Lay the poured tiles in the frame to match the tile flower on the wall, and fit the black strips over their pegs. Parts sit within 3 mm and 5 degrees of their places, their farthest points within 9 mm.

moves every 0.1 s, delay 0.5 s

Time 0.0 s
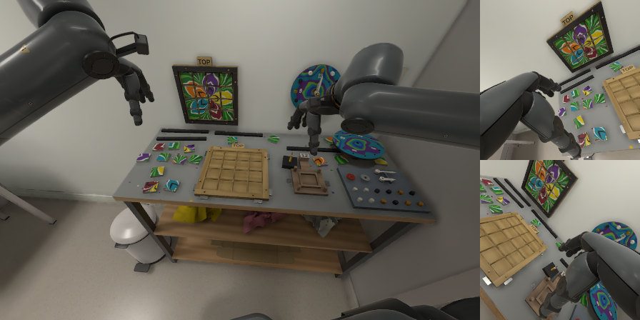C544 R543573347500600500480500598096t517487622i529606624m506607625r482607621e617528262 L438554352501600501520500402096t517513622i529394623m506393625r482393621e387548269

hold
R501499500
R506498501501501500500
R514497503502502499500
R523497504502503499500
R531497505503504499500e510522489
R535499505503504498500e512532489
R537502504503504498500e511540490
R534507503502504499500e509544491
R529512502e504549497
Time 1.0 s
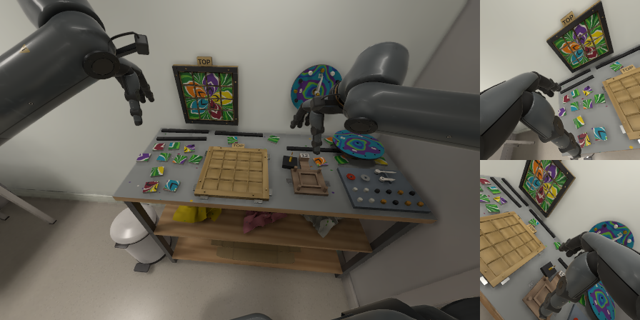C544 R548573348501600502482498598096t517487622i529606624m506607625r482607621e620531260 L439554352501600501520500402096t517513622i529394623m506393625r482393621e387548269

R521517502499500500500e499555502
R509522502498498501500e493557508
R497524502498496501500e487556513
R486524503497494501500e481553518
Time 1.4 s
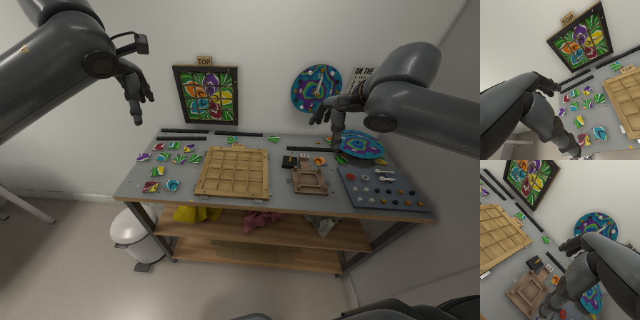C544 R562572350503600506488494599096t517487622i529606623m506607625r482607621e623543256 L439554352501600501520500402096t517513622i529394623m506393625r482393621e387548269

R477521503497492501500e476548522
R470517502498490501500e473542523
R466513501499489500500e471536523
R466508501499490500500e472528522
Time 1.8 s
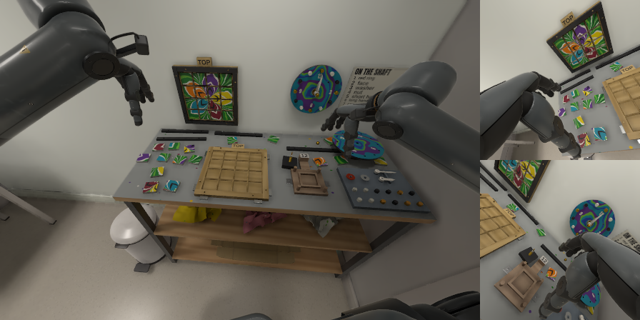C544 R571581351502600505488496599096t517487622i529606623m506607625r482607621e621573258 L438554352501600501520501402096t517513622i529394623m506393625r482393621e386549269

R470505500499491500500e476520518
R476503499500493500500e481514513
R484501499500496500500e487510509
R493500499500498500500
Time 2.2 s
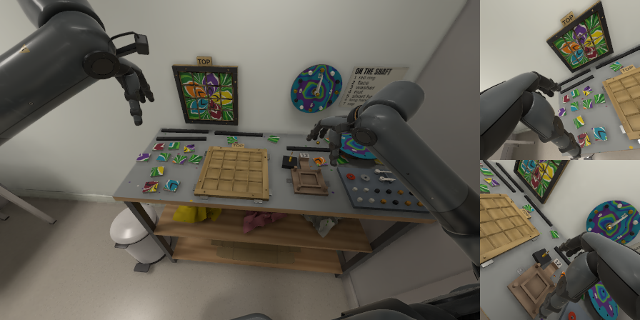C544 R560590352500600501476499597096t517487622i529606623m506607625r482607621e610592267 L438554352501600501520500402096t517513622i529394623m506393625r482393621e387548269

R498500500
hold
hold
hold
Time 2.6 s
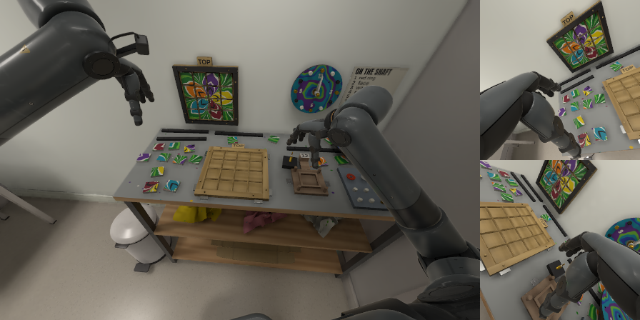C544 R548592352500600500464500593096t517487622i529606623m506607625r482607621e602599274 L439554352501600501520500402096t517513622i529394623m506393625r482393621e387549269

B504500497
B515500489
B529499478
B543499467
R501503505 L501503507 B552498462
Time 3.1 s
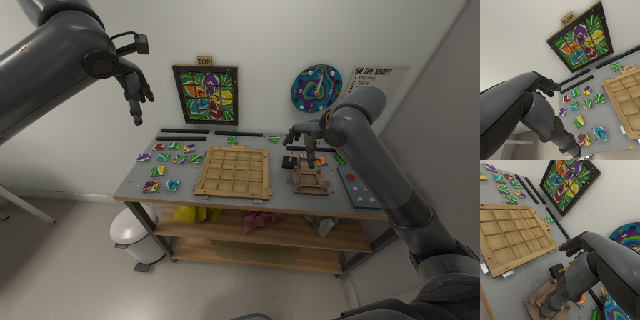C544 R547592352500600500463500593096t517487622i529606623m506607625r482607621e601599274 L438554352501600501520500402096t517513622i529394623m506393625r482393621e387548269

B556498459
B555498460
B549498466
L501499497 B538499473
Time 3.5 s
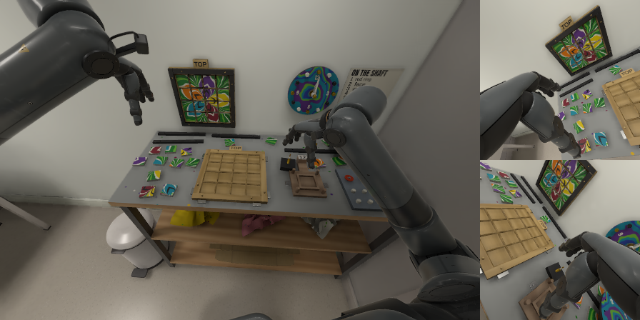C544 R547591352500600501463499593096t517487622i529606623m506607625r482607621e602599277 L439553352501600501520501402096t517513622i529394623m506393625r482393621e387549275

B524499484
R500498497 L499498495 B509500495
hold
hold
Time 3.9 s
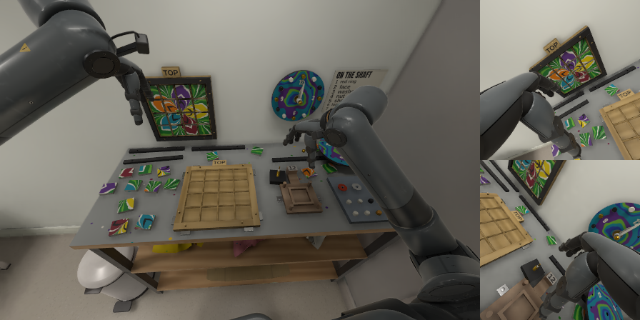C544 R548592352500600500463500593096t517487622i529606623m506607625r482607621e602599273 L439554352501600500520500402096t517513622i529394623m506393625r482393621e387548268

hold
hold
hold
hold
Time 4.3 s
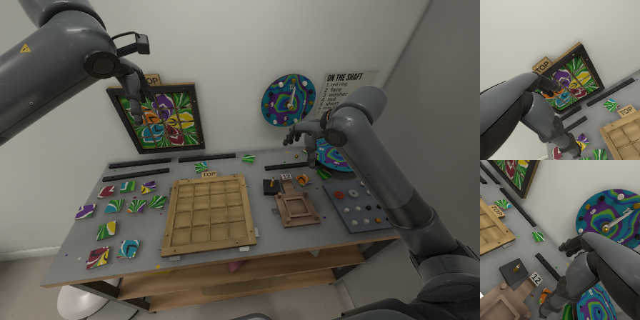C544 R548592352500600500463501593096t517487622i529606623m506607625r482607621e601599273 L438554351500600500520500402096t517513622i529394623m506393625r482393621e387548268

hold
hold
hold
hold
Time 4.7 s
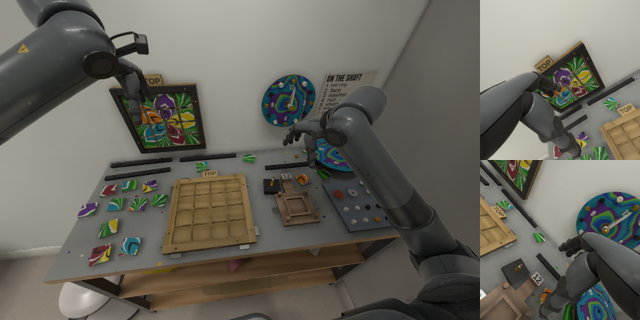C544 R547592352500600500463500593096t517487622i529606623m506607625r482607621e601599274 L438554351501600501520500402096t517513622i529394623m506393625r482393621e386548268

Lr500502501
Lr502525501
Lr505554485
Lr505560459
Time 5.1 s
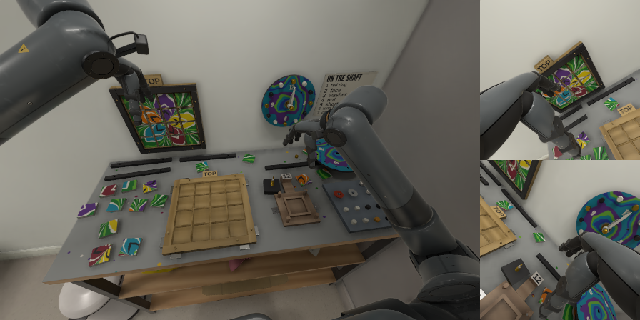C544 R547592352500600500463500593096t517487622i529606623m506607625r482607621e601599274 L438554352501600501520501402096t517513622i529394623m506393625r482393621e387548269

Lr503541447
hold
hold
Lr500500495
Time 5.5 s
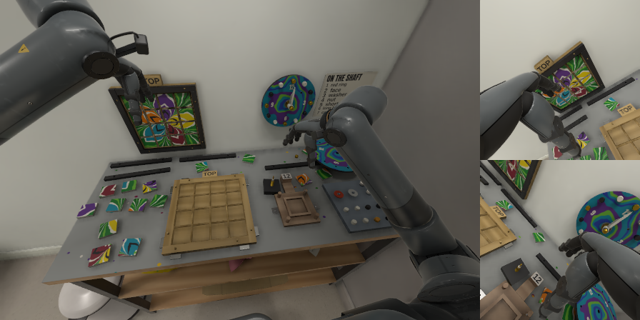C544 R547592352500600500463500593096t517487622i529606623m506607625r482607621e601599274 L438554351501600501520500402096t517513622i529394623m506393625r483399622e387548269

Lr500500498
Rr500498500
Rr502475501
Rr505445485
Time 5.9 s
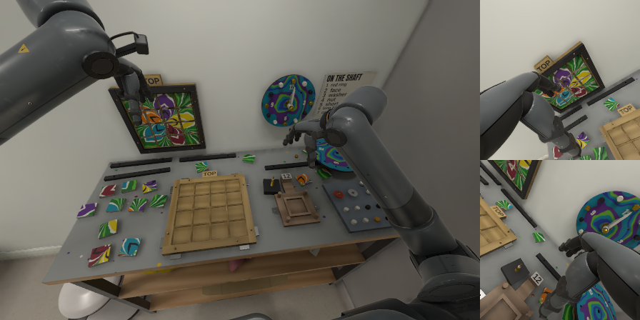C544 R547592352500600500463500593096t517487622i529606623m506607625r482607621e601599274 L438554351501600501520500402096t517513622i529394623m506393625r487460570e387548269

Rr505440460
Rr503460446
Rr501485463
hold
Rr500500495
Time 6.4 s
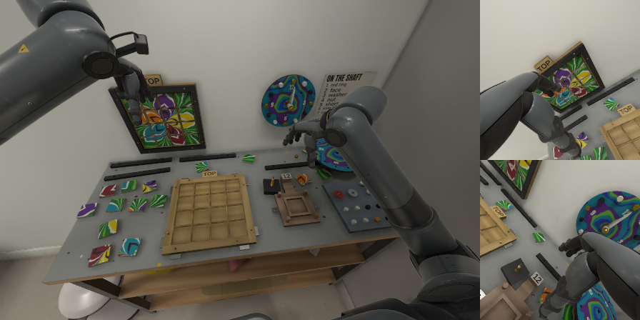C544 R547592352500600500463500593096t517487622i529606623m506607625r483601622e601599274 L438554351501600501520500402096t517513622i529394623m506393625r487460567e387548269

Rt500503501i500497501m500497500 Lt500497501i500503501m500503500
R502501501t500508502i499492501m500491500 L497499499500502500500t500491502i499508501m500509500
R505505503t500512502i499489501m500488500r500500499 L493499497500505500500t500488502i499511501m500512500
R512520506t500510501i499488500m500488500 L485507494500510500500t500490501i499512500m500512500
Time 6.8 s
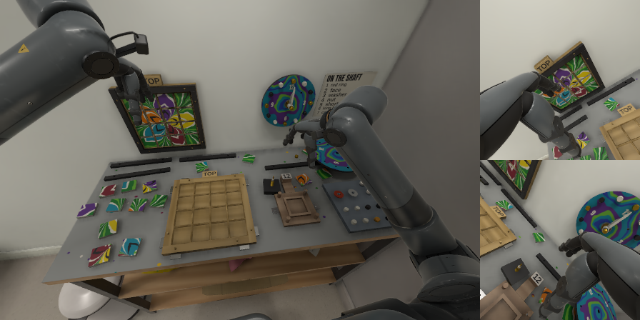C544 R547592352500600500463500593096t517487622i529606623m506607625r487540572e601599274 L438554351501600501520500402096t517513622i529394623m506393625r487460567e387548269

R518535510t500511500i499489500m500488500 L478516492500515500500t500489500i499511500m500512500
R521544512500501500500t500510500i499490500m500489500 L473521491500517500500t500490500i499510500m500511500
R522546512t500505500i500495500m500495500 L472522490500519499500t500495500i500505500m500505500
R520546510t500504500i500497500m500496500 L472523490499519499500t500496500i500503500m500504500
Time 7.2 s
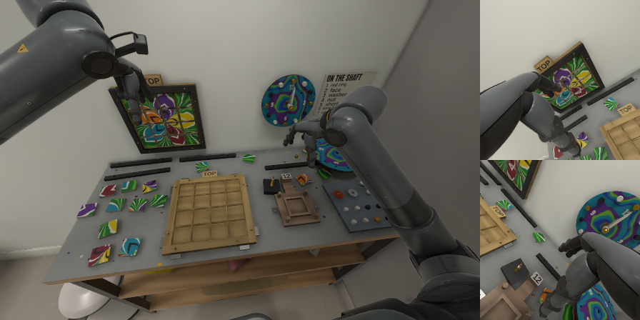C544 R548592352500600500463500593092t517492623i528600625m506601625r487540567e602599273 L438553351501600501518501402092t517508623i528400625m506399625r487460567e385549267

R516542508t500501500m500499500 L472522490499519500500t500499500m500501500
R510531506t500505500i500498500m500497500r500500498 L472522490500519500500t500495500i500502500m500503500r500499498
R505519503t500502500i500499500m500499500r500500499 L471523490500520500500t500501500i500500499m500501500r500500499
R501508500t500502500i500498500m500498500 L471524490500520500500t500497500i500502500m500502500r500500499
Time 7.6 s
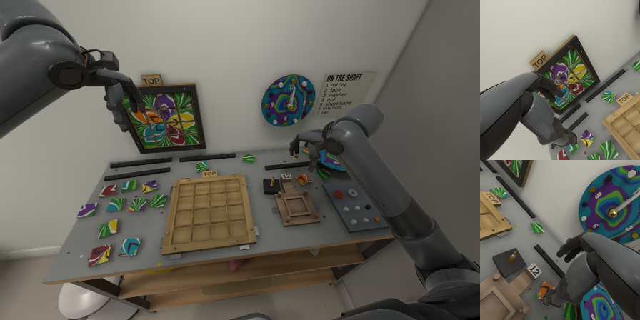C544 R556608357500600500464500593065t517505624i527586625m506587625r487540567e602603264 L428560348500600501496501400064t517494624i527414625m506413625r487460567e378553255

R500502500i500501500m500501500r500500501 L472524490500519500500t499500500i500499500m500499500r500500501
Ri500501500 L472524491499519500500
R500500500i500501500m500501500 L472525491499520500500i500499500m500499500
Rt500499500 L472526491500519500500
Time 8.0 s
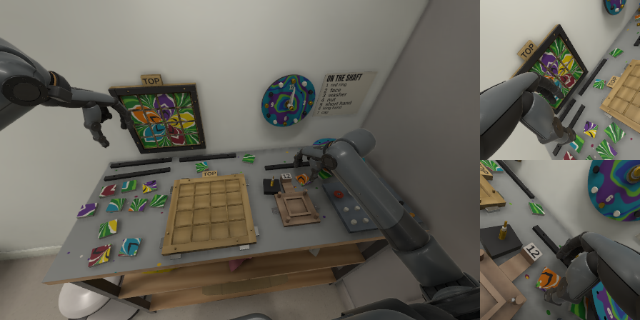C544 R562624360500600500464500593059t517509624i527584625m506584625r487540566e602606259 L415570344501600500467501406059t517491624i527416625m506416625r487460566e374556243

L472526490500519500500
L472527489500520501500
L472528490500519501500
L471531491500519500500
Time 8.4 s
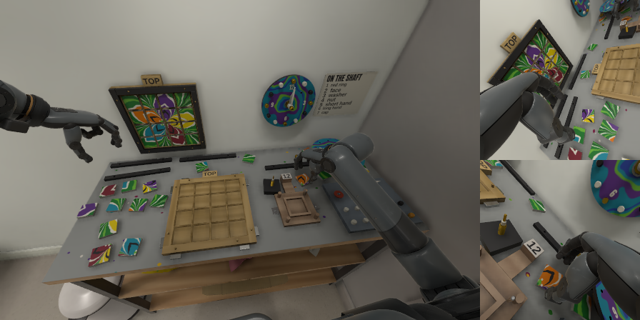C544 R563625360500600500464500593059t517509624i527584625m506584625r487540567e602606259 L404580340501600500444501417059t517491624i527415625m506416625r487460567e373559238

L471532491500520500500
L472536490499520501500
L474539491500518501500
L478542493500515501500
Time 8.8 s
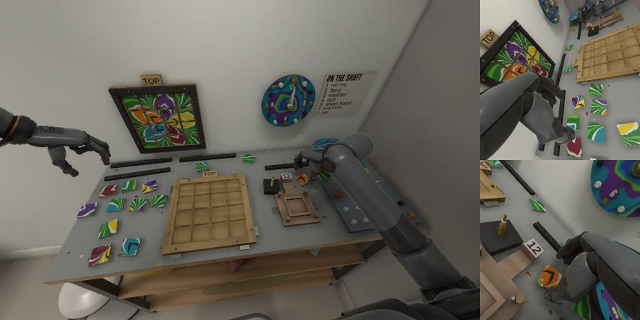C544 R562625360500600500464500593059t517509624i527585625m506585625r487540567e602606259 L392591336501600500422501437059t516491624i527415625m506415625r487460567e373563237

L483541494500512501500
L490531497500507501500e504506508
L496520499
L499508499
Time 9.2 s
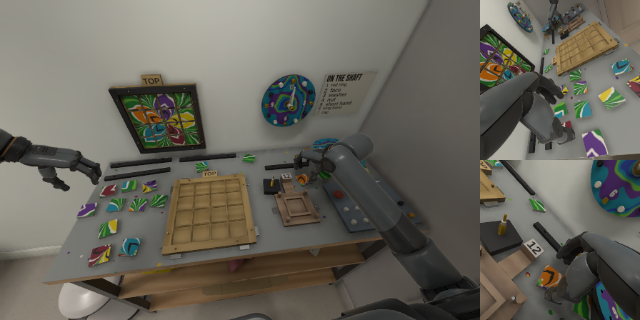C544 R562625360500600500464500593059t517509624i527585625m506585625r487540567e602606259 L378608331501600500406500465059t516491624i527415625m506415625r487460567e376570242

L500502499500500500500
hold
hold
R502509500 L499508499
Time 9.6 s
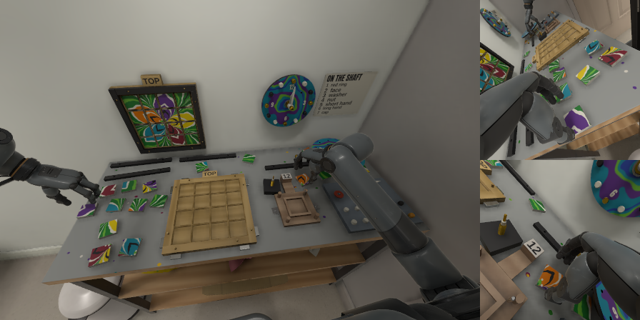C544 R562625360500600500464500593059t517509624i527585625m506585625r487540567e602606259 L372624329500600500402500480059t516491624i527415625m506415625r487460567e378574246

R503517501501501501500 L498515497
R502518500 L498516497500500499500
R502515500 L499514497
R501510500 L500510499
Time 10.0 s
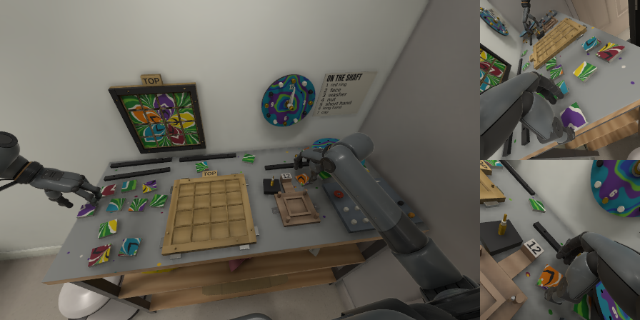C544 R562625360500600500464500593059t517509624i527585625m506585625r487540567e602606259 L372625329500600500402500480059t516491624i527415625m506415625r487460567e378574246

R500507500 L500506500
L500503500
hold
Rt500501500
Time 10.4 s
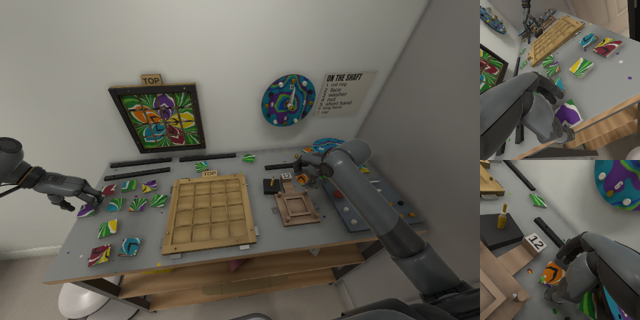C544 R563631360500600501464499593059t517509624i527585625m506585625r487540567e601607256 L371631328501600500402501480059t516491624i527415625m506415625r487460567e379576246

hold
Lt500499499i500503500m500503500
Lt500497499i500505500m500505500
Rt500501499 Lt500496500i500505500
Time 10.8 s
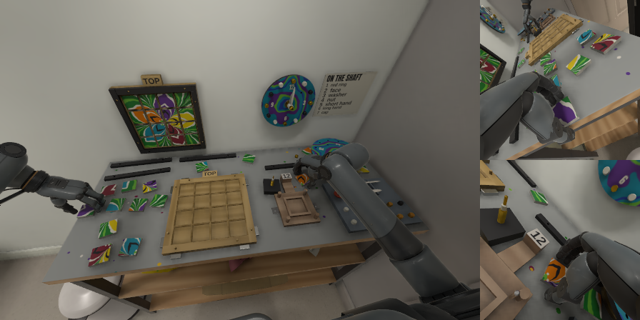C544 R564633361500600501465499593060t517508624i527585625m506585625r487540567e601608256 L371633328501600500402501480059t516491624i527415625m506415624r487460567e379577246

Lt500495500i500505500m500505500
Lt500495500i500505500m500505500
Li500505500m500505500
Lt500496500i500505500m500505500
Rt500501501 Lt501500500i500501500m500500501
Lt501495500i500502500m500501500r500500499
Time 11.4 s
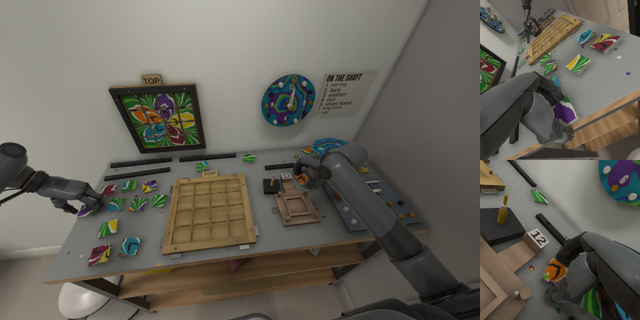C544 R563633360500600500465500593060t517509623i527585625m506585625r487540567e601608256 L371633328501600500402501480052t516488623i527419625m506419624r487460567e379577246

Rt499502501 L500500501t501491499i500503499m500503499r500500497
L500498501t500489499i500504499m500504499
L501493501i500505499r500500497
Rt500502500 L506486502500498500500t500490499i500506500m500505499r500500497
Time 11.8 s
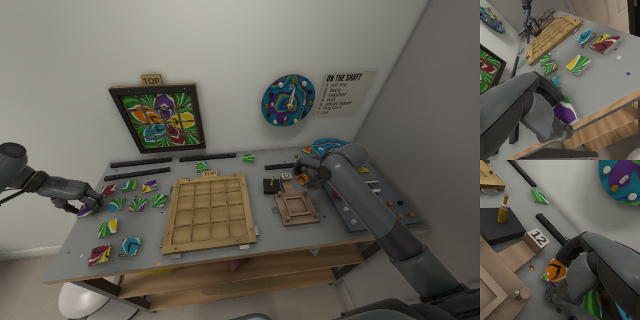C544 R563633360500600501464499593060t517508623i527585625m506585625r487540567e600608256 L371633328501600500402501480046t516485623i526423625m506422624r487460567e379577246

L521482504500492500500r500500497
L535483507500486501500r500500497
L544486510500483501500
L548490511500481500500r500500497e496499483
